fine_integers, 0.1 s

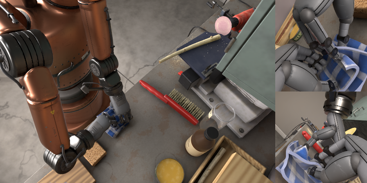R 506 -85 920, 1 57 -82, 0 82 57, 1, tips 14 26 104, 19 40 105, 3 38 106, -11 38 102. L 510 -46 903, 1 -1 -100, -97 22 -1, 31, tips 12 -17 104, 18 -61 105, 3 -60 105, -11 -62 102. Camera 725 -239 1630, -28 38 -88, 73 68 6
50600,-8524,91997,129,29855,9386,81,1369,2578,10390,1884,4006,10481,303,3833,10552,-1058,3773,10237,51046,-4587,90343,19563,-24555,180,3118,1235,-1688,10435,1771,-6084,10507,320,-6048,10498,-1069,-6204,10216

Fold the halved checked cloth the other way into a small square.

50575,-8750,92055,131,29861,9395,278,1269,2578,10390,1884,4805,10581,303,5033,10652,-1258,5273,10437,51004,-4564,90178,19543,-24555,143,3489,1236,-1588,10436,1775,-6277,10510,320,-6448,10498,-1068,-6288,10216
